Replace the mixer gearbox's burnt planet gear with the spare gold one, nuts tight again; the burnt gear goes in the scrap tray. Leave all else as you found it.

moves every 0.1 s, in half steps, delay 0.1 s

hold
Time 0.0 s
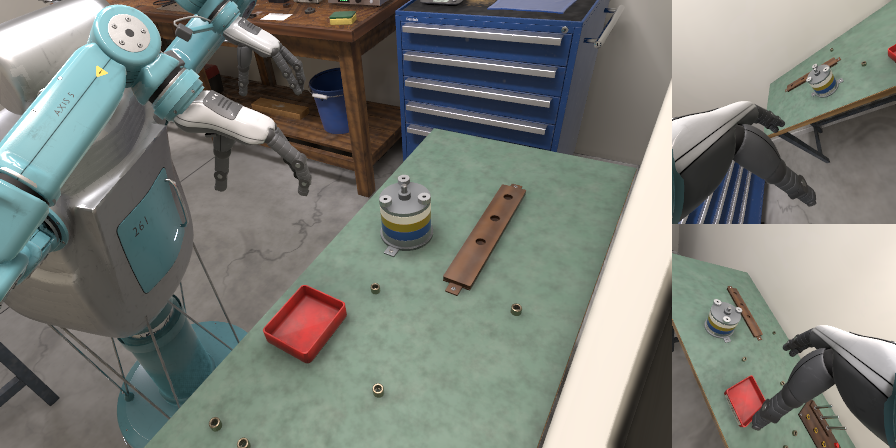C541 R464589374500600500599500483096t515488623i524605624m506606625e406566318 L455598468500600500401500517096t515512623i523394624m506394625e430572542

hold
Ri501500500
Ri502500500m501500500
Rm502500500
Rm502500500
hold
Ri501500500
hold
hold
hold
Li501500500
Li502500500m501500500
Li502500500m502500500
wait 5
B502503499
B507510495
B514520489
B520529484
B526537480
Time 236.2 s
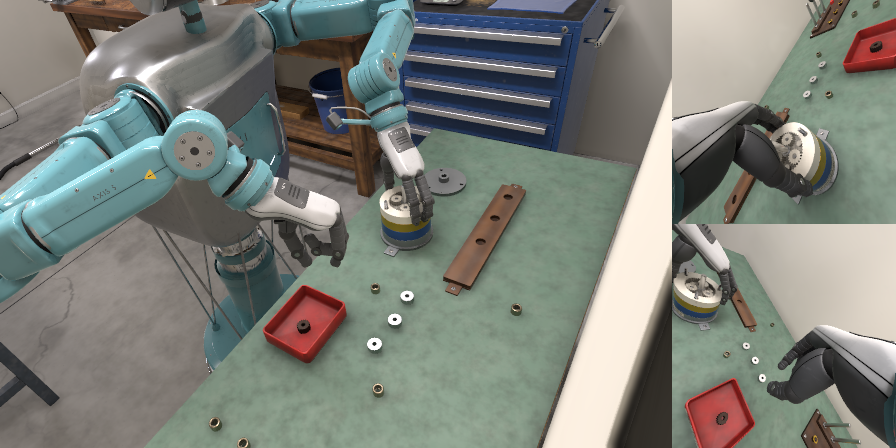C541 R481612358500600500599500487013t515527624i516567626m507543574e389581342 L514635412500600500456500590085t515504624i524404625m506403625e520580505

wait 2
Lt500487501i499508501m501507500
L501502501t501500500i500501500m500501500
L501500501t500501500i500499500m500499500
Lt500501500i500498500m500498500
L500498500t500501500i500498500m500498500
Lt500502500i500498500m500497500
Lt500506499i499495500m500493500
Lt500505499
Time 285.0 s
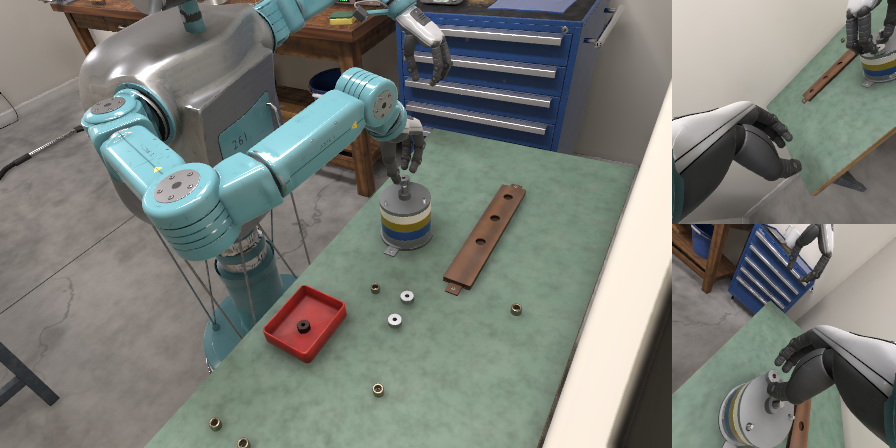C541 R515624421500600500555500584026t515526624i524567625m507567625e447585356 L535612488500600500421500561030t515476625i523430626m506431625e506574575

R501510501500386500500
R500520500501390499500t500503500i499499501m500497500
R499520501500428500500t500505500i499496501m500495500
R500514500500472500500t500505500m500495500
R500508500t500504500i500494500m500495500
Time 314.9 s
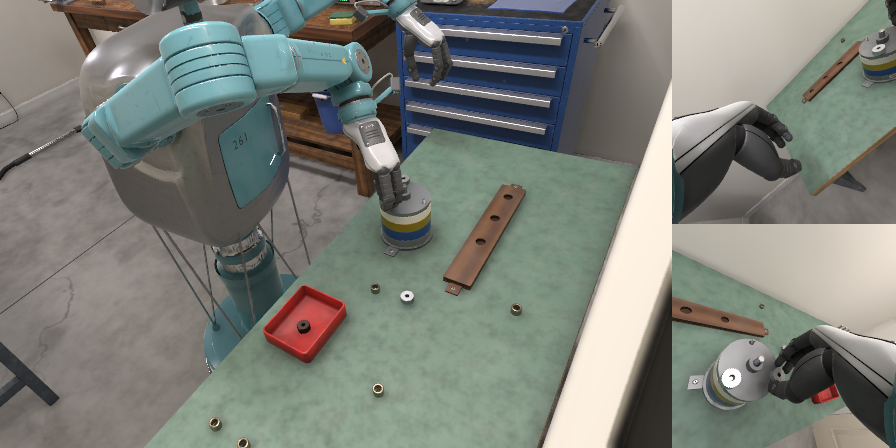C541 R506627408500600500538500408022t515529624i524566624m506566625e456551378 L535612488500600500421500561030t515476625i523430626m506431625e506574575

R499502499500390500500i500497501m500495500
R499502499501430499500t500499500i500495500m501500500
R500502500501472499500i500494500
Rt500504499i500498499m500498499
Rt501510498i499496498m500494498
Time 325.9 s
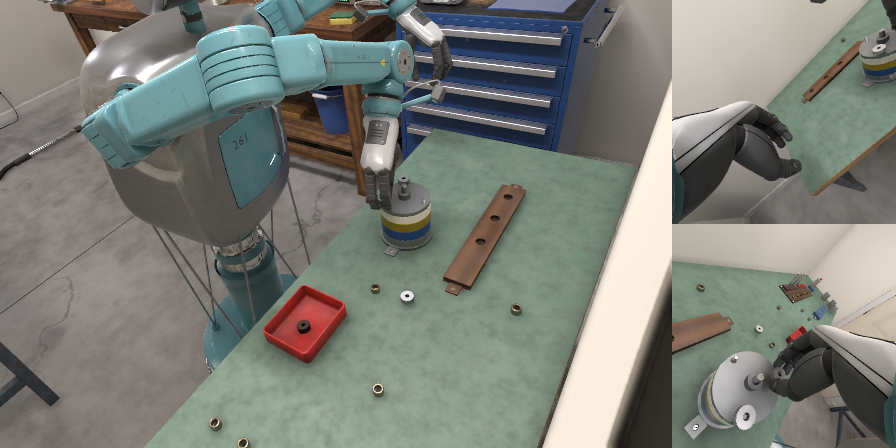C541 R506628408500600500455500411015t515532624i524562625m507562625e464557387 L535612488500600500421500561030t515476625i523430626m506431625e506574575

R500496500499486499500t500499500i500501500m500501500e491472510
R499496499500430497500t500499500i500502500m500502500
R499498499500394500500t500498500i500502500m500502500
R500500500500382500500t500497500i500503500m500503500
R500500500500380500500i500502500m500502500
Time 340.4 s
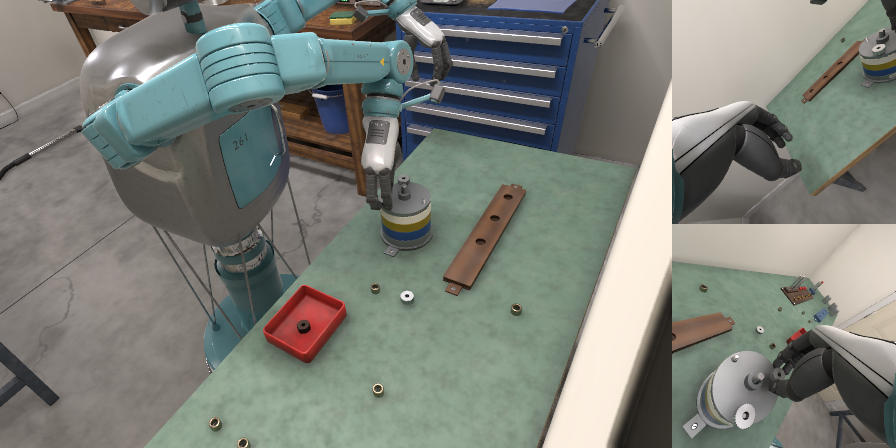C541 R506628408499600500475500403019t514530625i525563626m506564625e464556388 L535612488500600500421500561030t515476625i523430626m506431625e506574575

R499500499500382500500t500496500i499506499m500504500
R500498500500382500500t501497500i499504500m500502500
R500500500500382500500t501507500i499493499m500495500e434498420
R499502499500382500500t501507500i500494500m500495500e424504417
R499502499500408500500t501506500i500493500m500495500
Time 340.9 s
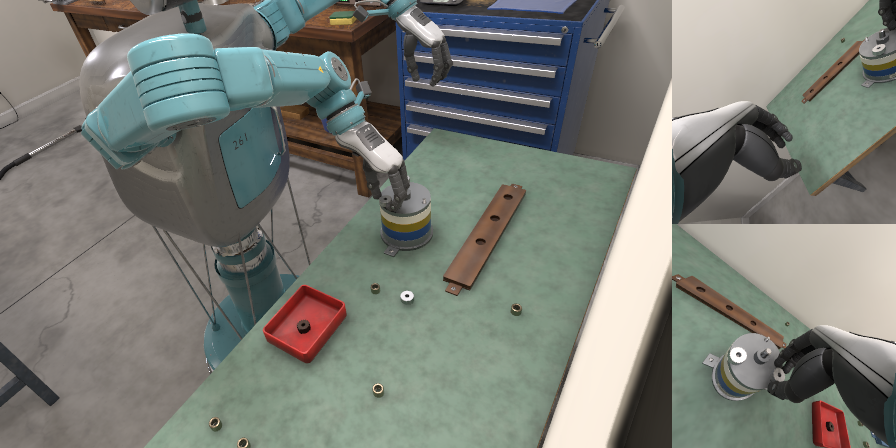C541 R506628408500600500574500433019t515530625i524564626m506565625e451551371 L535612488500600500421500561030t515476625i523430626m506431625e506574575

R499500499501454499500t500500499i500499500m500495500
R500502500t500505498i499496498m500498499
R500502500500500500500t500510497i499494498m500497498
Rt500514496i499493498m500496497
R500500500500508500500t500510498i499495499m500497499
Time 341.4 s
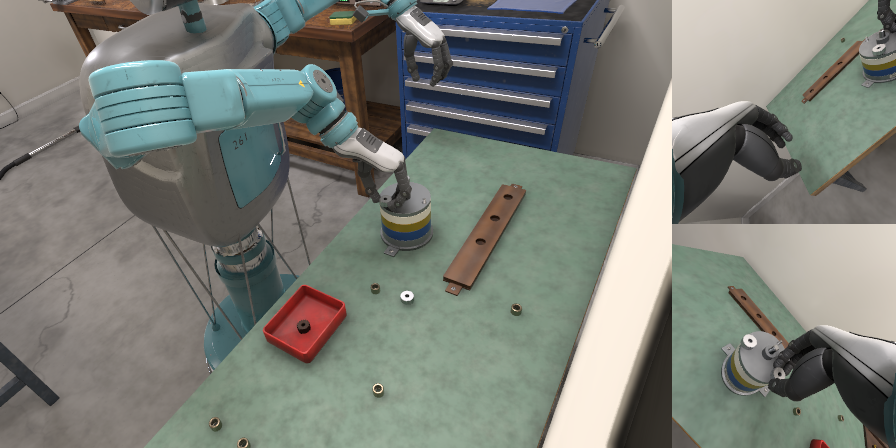C541 R505628408500600500591500459015t516532624i524562626m506562625e443553363 L535612488500600500421500561030t515476625i523430626m506431625e506574575

R501500501501548501500m500497499e535490536
R501500501501592501500i499494498
R501500501500614500500t501510497e573492584
R501500499497618500500t501511497m500495498
R501500499499620501500t502513496i499494498e560512574
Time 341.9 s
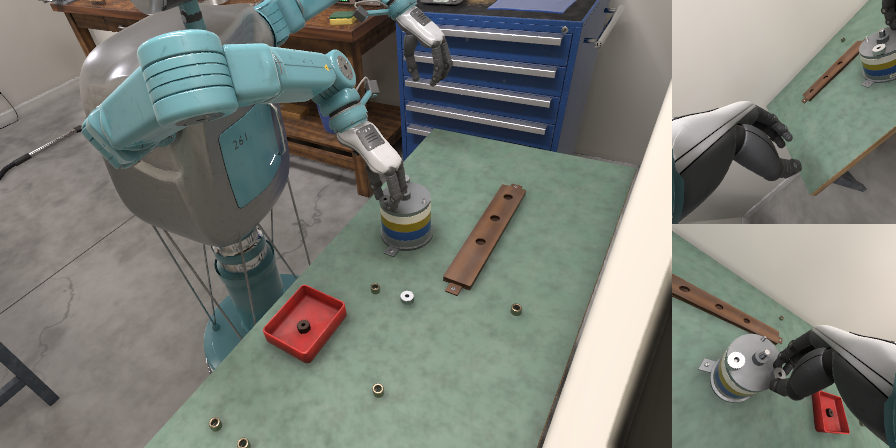C541 R506628408500600501547500412015t514532624i524561625m506563625e453552374 L535612488500600500420500561030t515476625i523430626m506431625e506574575

R500500500500620500500t503514496m500494498
R500500500499618499500
R500500500500610500500i498494498
R500500500500570500500
hold
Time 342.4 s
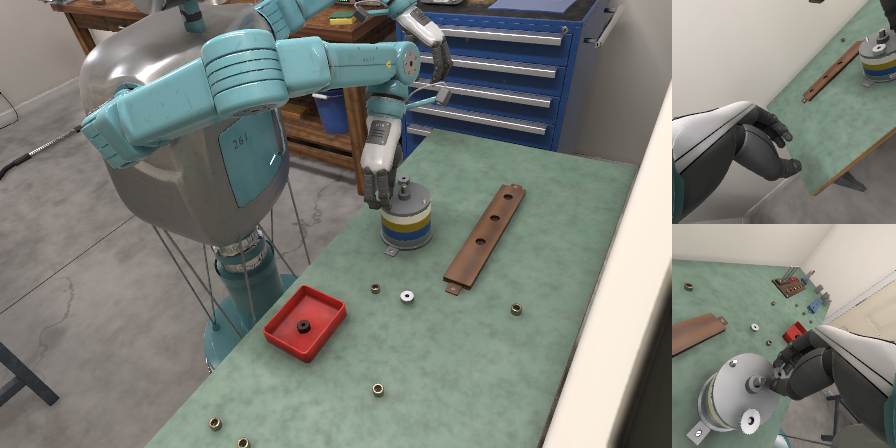C541 R506628408500600500448500414015t514532624i524561625m506562625e465558388 L535612488500600500421500561030t515476625i523430626m506431625e506574575

hold
R497500500500500500500
hold
hold
R500498500t502507498i499496499m500497499
R500498500500492500500t499500500i500499500m500501500
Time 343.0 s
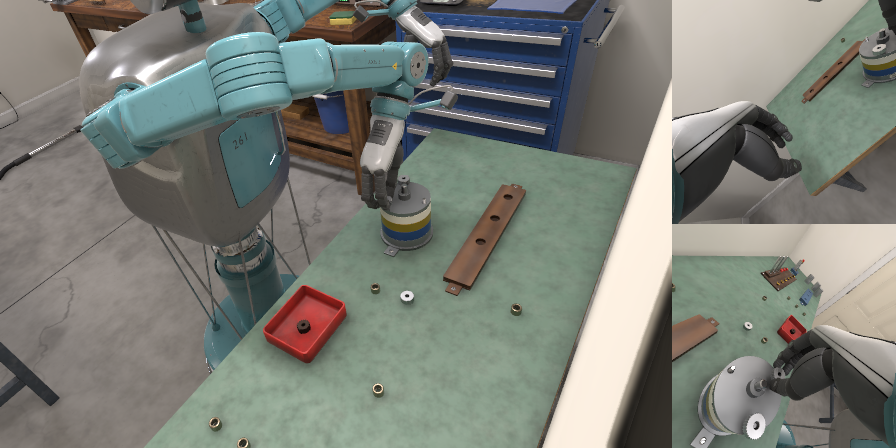C541 R506628408500600500444500417015t514532624i524561625m506562625e466559389 L535612488500600500421500561030t515476625i523430626m506431625e506574575

R499498499500452500500t500499500i500501500e485478490
R497498500500408500500t502503499i500498499m500498499
R497500500500384500500t502509498i499496499m500496499
R500502500500388500500t501515496i499493498m500494498e459472453
R500502500500428500500t499515496i499492498
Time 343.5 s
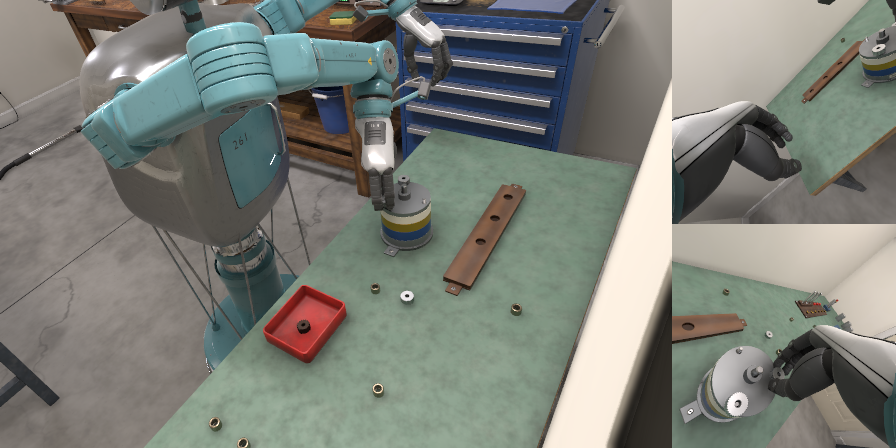C541 R506628408500600500496500400016t516531625i524562625m506562625e462554384 L535612488500600500421500561030t515476625i523430626m506431625e506574575

R500500500500472500500t498513496i499493498
Rt498511497i499494498m500497499
Rt498510497
Rt498511496m500496498
R500500500500526500500t498514496i498493498m500495498
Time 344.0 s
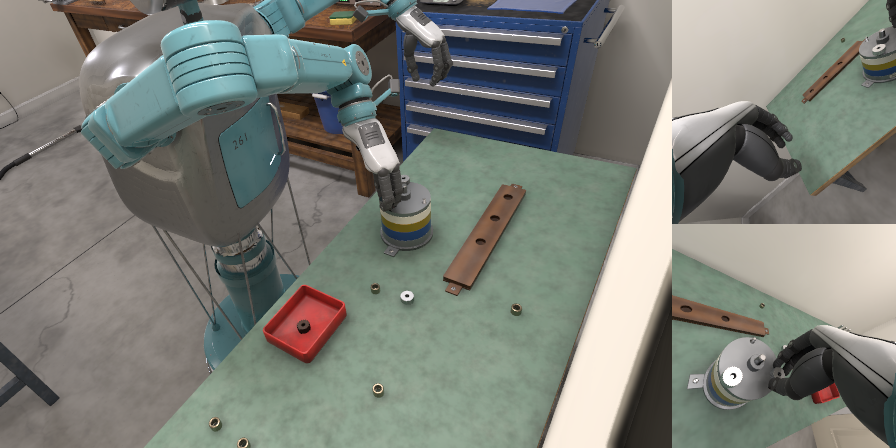C541 R506628408500600500528500404015t516532625i525562625m506562625e458552380 L535612488500600500421500561030t515476625i523430626m506431625e506574575

R501500499500574500500
R501502499500608500500t499513496
R500500500500618500500t501515495e537530543
R497500500500592500500t504514496m500494498
R497500500500546500500t505514496
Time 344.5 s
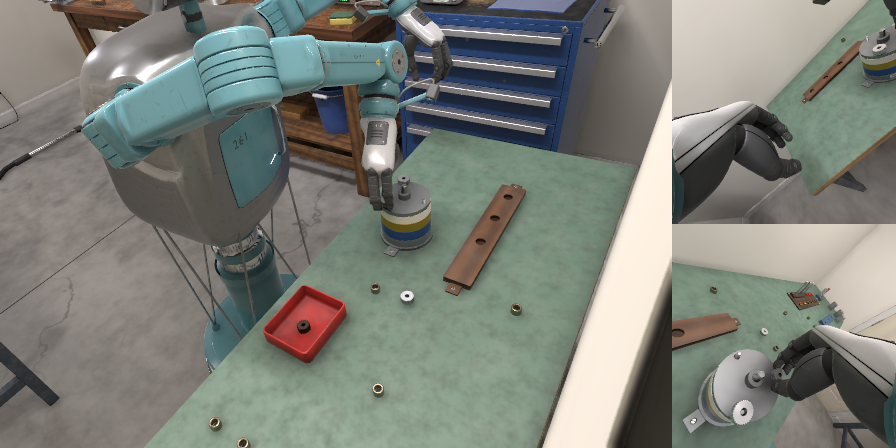C541 R506628408500600500462500407014t511532624i524561625m507563625e465557387 L535612488500600500420500561030t515476625i523430626m506431625e506574575

Rm499493497
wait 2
Rt502507498i499497499m500497499
R497498500t499500500i500499500m501500500
Rt500499500i500501500m501501500
Rt500499500i500502500m500502500
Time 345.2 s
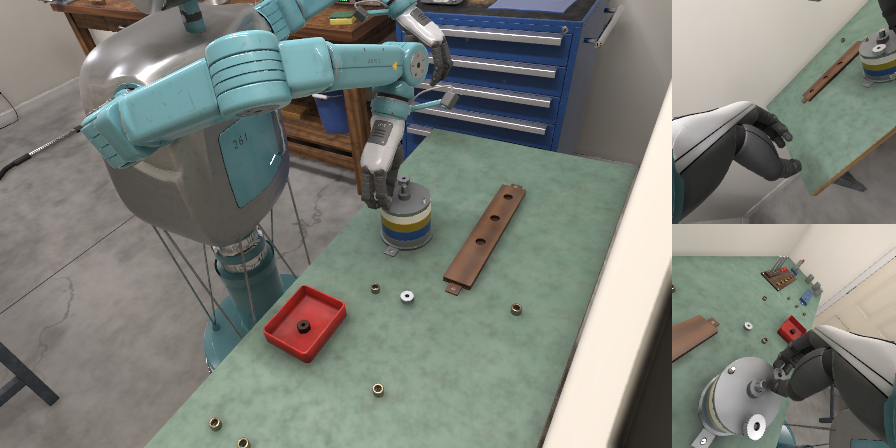C541 R506628408500600500444500417016t511531624i524561625m507563625e466559389 L535612487500600500421500561030t515476625i523430626m506431625e506574575

R499500501500500500500t500499500i500502500m500503500
Rt500498500i500503500m500503500
Rt502495500i500506500m500504500
Rt503499500i500501500m500499500
R501488499t503496500i500503500m500503500e496484507
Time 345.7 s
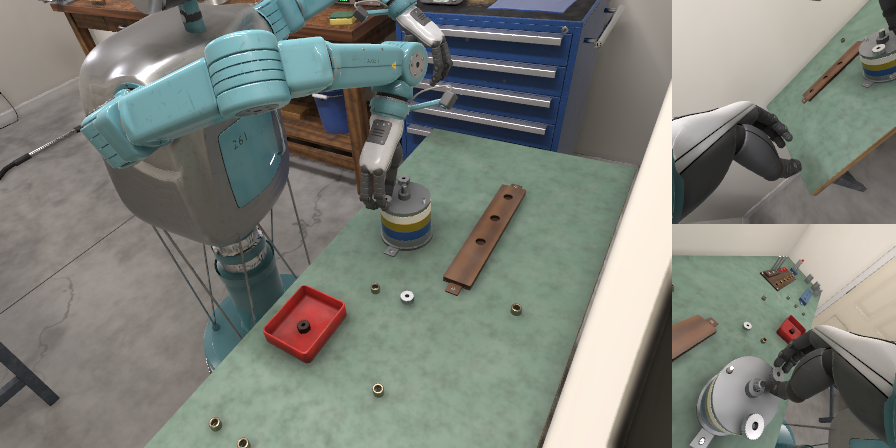C541 R506628408500600500444500417024t512528625i524566625m507567625e466559389 L535612488500600500421500561030t515476625i523430626m506431625e506574575

R501472499e491468513
R501458496500494500500e488464511
R499456492500484500500
R501466477500466500500
R505480461500444500500
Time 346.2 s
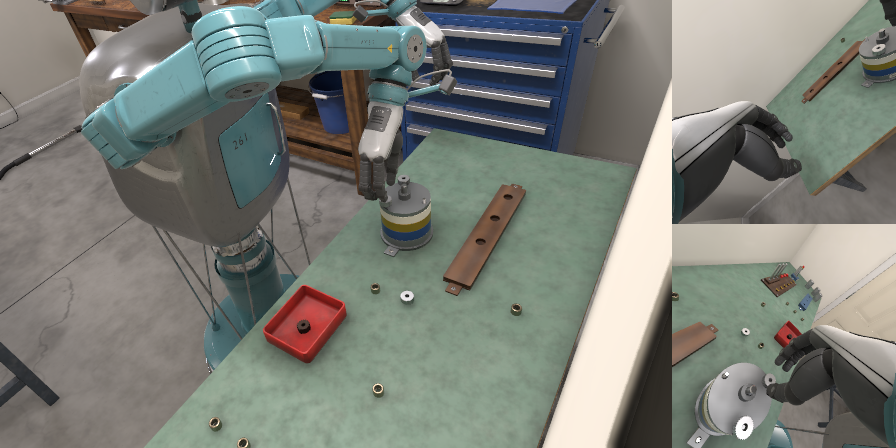C541 R506621407500600500448500414030t515524625i524569625m507570625e463552390 L535612488500600500421500561030t515476625i523430626m506431625e506574575

R506492452500428500500
R505500446500420500500e448480438
R507504444500416500500e442492427
R505508443500414500500e434508415
R505514443500414500500
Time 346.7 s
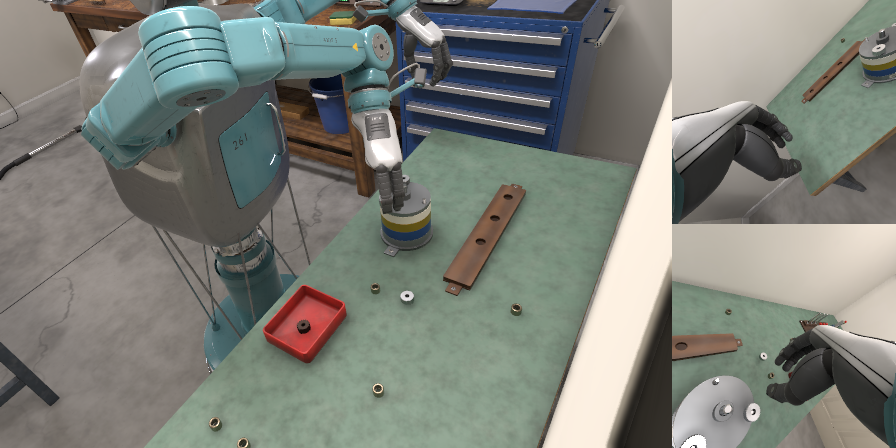C541 R507618395500600500510500400030t515524625i524569625m507570625e452548376 L535612488500600500421500561030t515476625i523430626m506431625e506574575

R505518443500414500500
R507522444500416500500
R505530446500418500500e419540431
R504542447500422500500e424546441
R504554450499426499500
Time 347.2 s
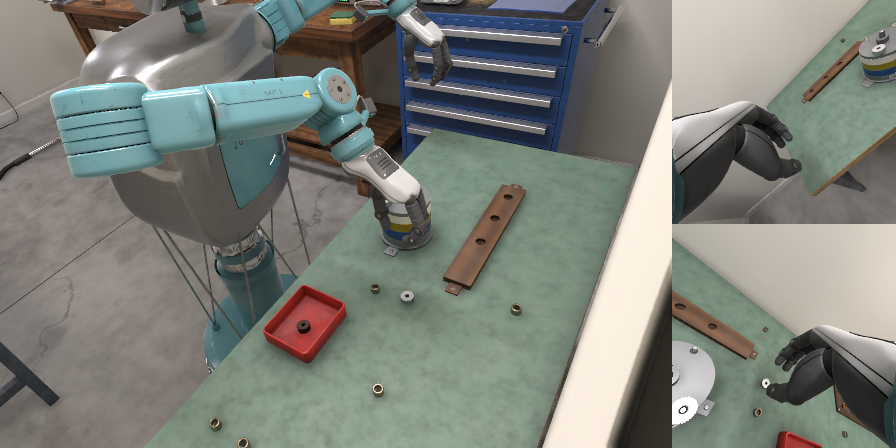C541 R509624380499600500577501436030t515524625i524569625m507570625e432556355 L535612488500600500421500561030t515476625i523430626m506431625e506574575

R505566459500440497500
R504572471501458499500e477556474
R502562486500476500500e491552484 Le500498500
R501546493500490500500e498540490
R500526497500496500500
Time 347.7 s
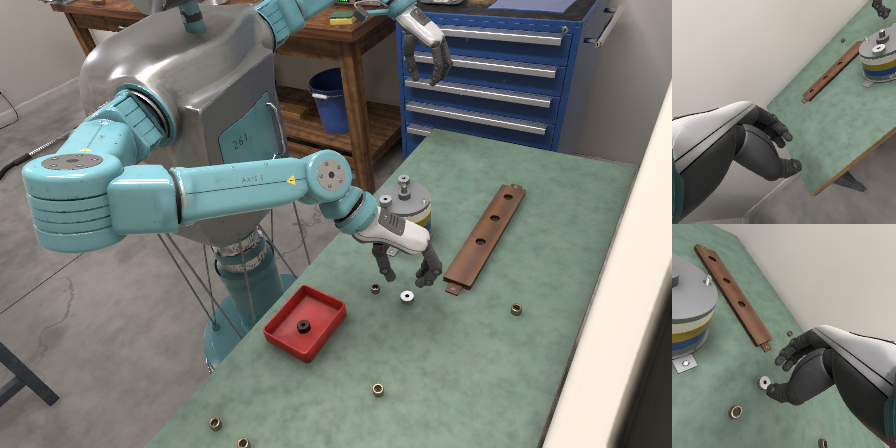C541 R510640371500600500597500478030t515524625i524569625m507570625e423570346 L535612488500600500421500561030t515476625i523430626m506431625e506574575

hold
hold
hold
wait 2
R501516501
R501532501
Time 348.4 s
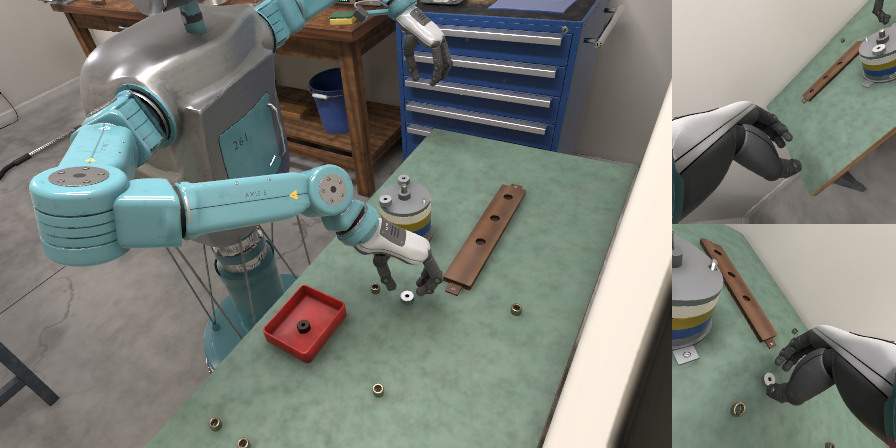C541 R510643371500600500598500479030t515524625i524569625m507570625e423573345 L535612488500600500421500561030t515476625i523430626m506431625e506574575

R500534500
R500522500
R500512500
R500506500
hold
